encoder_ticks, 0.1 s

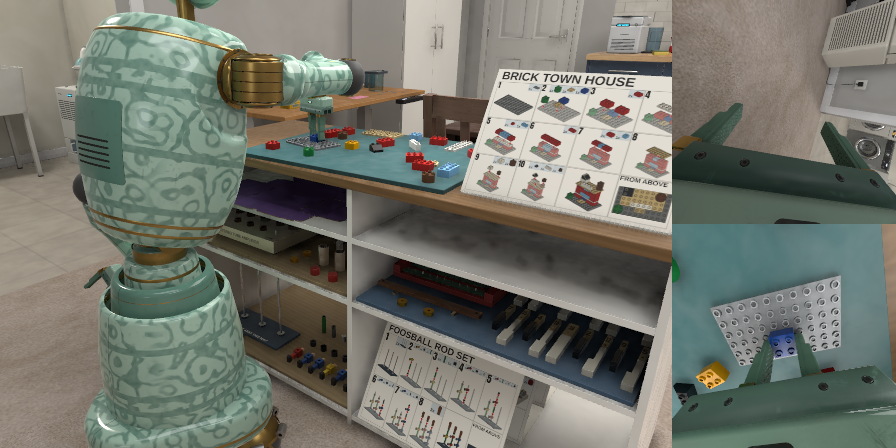R joints 104 5 -86 66 121 -111 -70, 607 1 819, 2 0 -100, 22 98 0, 30. L joints -14 0 3 62 114 81 17, 17 392 362, -43 63 -64, -5 70 72, 110. Torso joints 163. Base. Camera -659 -1044 1148, 74 57 -36, 61 -79 -1
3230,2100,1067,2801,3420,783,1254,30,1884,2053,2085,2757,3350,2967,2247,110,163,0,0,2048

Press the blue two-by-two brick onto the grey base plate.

3213,2098,1064,2794,3397,796,1244,0,1885,2053,2085,2760,3350,2970,2242,110,162,0,0,2048
